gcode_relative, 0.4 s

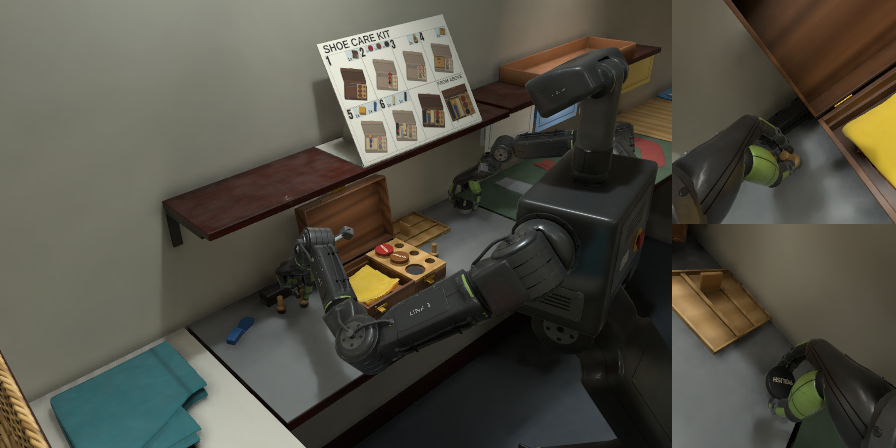R 494 -479 38, 0 1 -100, 100 4 0, 43, tips 15 17 124, 23 75 125, 6 74 125, -10 43 56, -22 42 51. L 606 166 51, -1 -1 -100, -98 22 0, 5, tips 16 -36 124, 23 -58 126, 6 -54 125, -10 -42 56, -22 -42 51. Base. Camera -245 1056 913, 56 -68 -48, -79 -60 -6

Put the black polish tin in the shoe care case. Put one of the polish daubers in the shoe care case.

T1 G91 G1 X-2.8 Y6.3 Z6.3 A-0.2 B-0.9 C1.0 S27.6
T2 G91 G1 X0.0 Y0.0 Z0.0 A0.0 B0.0 C0.0 S0.0
